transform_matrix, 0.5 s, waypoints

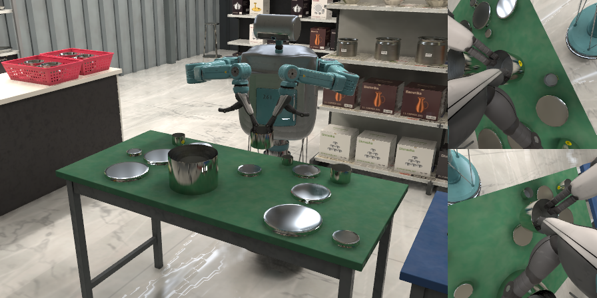R 555 -134 184, 14 -55 -82, 10 83 -54, 96, tips 15 -37 106, 21 131 105, 4 133 107. L 553 101 184, 14 55 -82, -10 83 54, 96, tips 15 37 106, 21 -132 106, 4 -133 107. Base. Camera 2409 205 803, -91 -19 -36, -20 98 -1
right matrix: -0.985 0.096 0.143 0.555 0.001 0.835 -0.551 -0.134 -0.172 -0.542 -0.822 0.184; gripper: 0.096; thumb: 0.015 -0.037 0.106; index: 0.021 0.131 0.105; middle: 0.004 0.133 0.107
left matrix: -0.986 -0.096 0.139 0.553 -0.004 0.834 0.552 0.101 -0.169 0.543 -0.822 0.184; gripper: 0.096; thumb: 0.015 0.037 0.106; index: 0.021 -0.132 0.106; middle: 0.004 -0.133 0.107
base: 0.000 0.000 0.000

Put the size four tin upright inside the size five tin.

right matrix: -0.984 0.101 0.144 0.602 0.003 0.829 -0.559 -0.142 -0.176 -0.550 -0.816 0.246; index: 0.021 0.126 0.109; middle: 0.003 0.124 0.111
left matrix: -0.985 -0.102 0.141 0.602 -0.006 0.828 0.561 0.097 -0.174 0.552 -0.816 0.246; index: 0.022 -0.126 0.110; middle: 0.003 -0.125 0.111
